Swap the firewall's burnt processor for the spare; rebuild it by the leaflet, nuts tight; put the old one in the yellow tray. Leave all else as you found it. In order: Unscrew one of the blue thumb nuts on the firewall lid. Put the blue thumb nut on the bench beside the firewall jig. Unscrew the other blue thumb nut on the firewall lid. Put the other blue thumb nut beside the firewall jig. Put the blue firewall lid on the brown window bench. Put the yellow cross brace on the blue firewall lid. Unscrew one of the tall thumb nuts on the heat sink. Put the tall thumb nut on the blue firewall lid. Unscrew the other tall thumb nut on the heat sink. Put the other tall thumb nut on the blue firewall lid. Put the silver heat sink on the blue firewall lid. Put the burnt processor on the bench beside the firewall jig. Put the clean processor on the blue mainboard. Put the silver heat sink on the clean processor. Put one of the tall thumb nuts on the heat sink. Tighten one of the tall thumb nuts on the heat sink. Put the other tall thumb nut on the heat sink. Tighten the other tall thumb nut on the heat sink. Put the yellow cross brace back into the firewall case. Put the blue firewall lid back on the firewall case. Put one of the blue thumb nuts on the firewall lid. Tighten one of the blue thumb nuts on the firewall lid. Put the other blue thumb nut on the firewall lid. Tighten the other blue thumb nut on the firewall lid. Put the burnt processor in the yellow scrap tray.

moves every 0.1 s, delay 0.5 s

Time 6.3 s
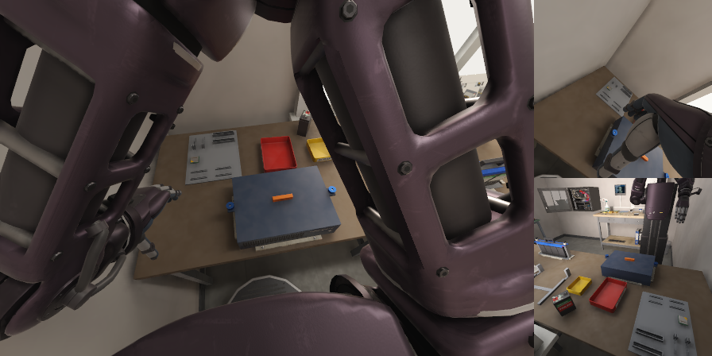C556 R454579277500600500483500599080t513490603i518589604m503590605r489590602l476588586e505498285 E490556

B480519523
B492507510
hold
hold
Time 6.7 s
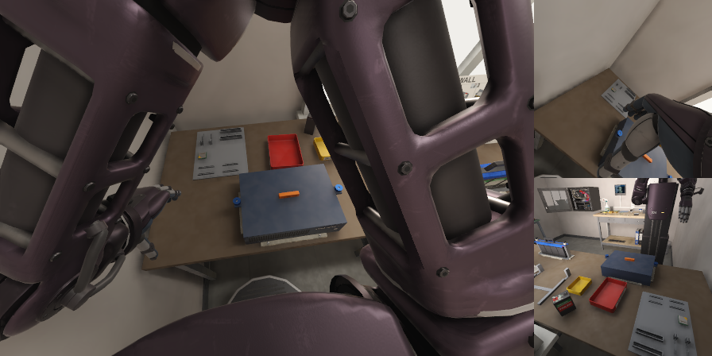C556 R453579276500600500483500599080t513490603i518589604m503590605r489590602l476588586e501497281 E490556

hold
hold
hold
hold
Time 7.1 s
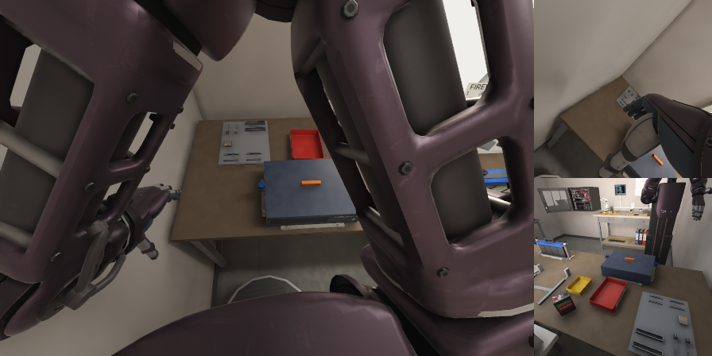C556 R455579277500600501483499599080t513490603i518589604m503590605r489590602l476588586e507498287 E490556

hold
hold
E498492
E494477
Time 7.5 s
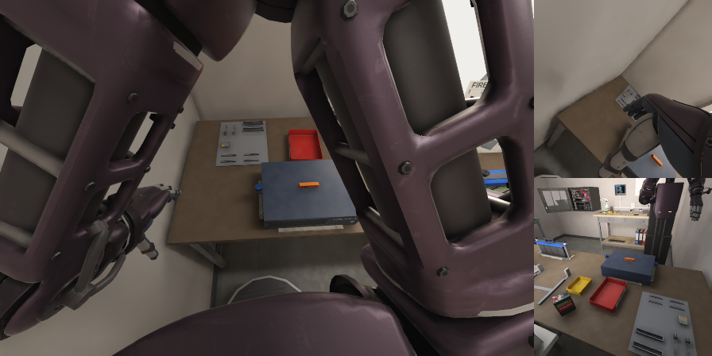C556 R454579277500600500483500599080t513490603i518589604m503590605r489590602l476588586e505498285 E490556

E491466
E492470
hold
hold
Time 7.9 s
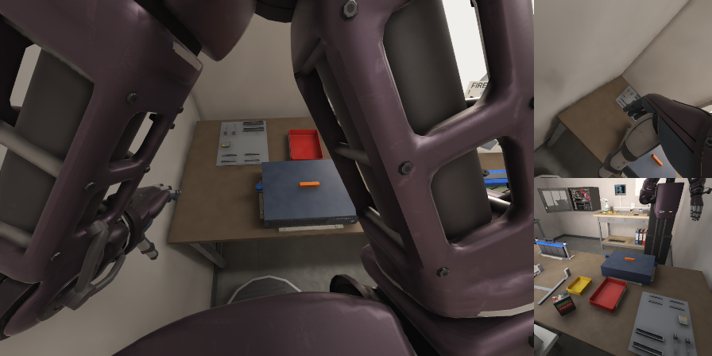C556 R454579277500600500483500599080t513490603i518589604m503590605r489590602l476588586e505498285 E490556

hold
hold
hold
hold
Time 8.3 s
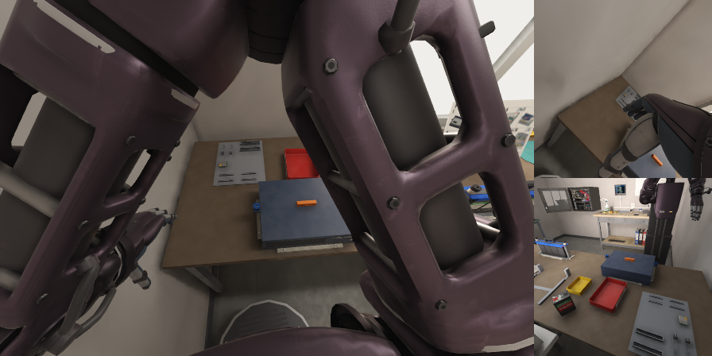C549 R452581274500600500480500598080t513490603i518589604m503590605r489590602l476588586e503500284 E488549

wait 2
Ri501500500r500487501l500496502
Ri502500500m501500500r500463494l502476506
Rm502500500r502448471l505452493
Rr502461456l506452469
Rr502485465l504473460
Rr501497485
